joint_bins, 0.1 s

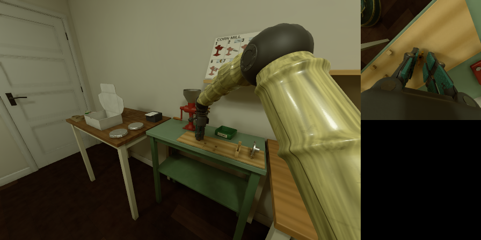R joints 140 -6 9 76 0 -62 94, 869 -62 896, 1 3 -100, 99 13 1, 22. Torso joints 396. Camera 143 7 1284, 93 7 -36, 8 -100 0

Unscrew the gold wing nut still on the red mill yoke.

130 136 131 129 134 132 127 50 128
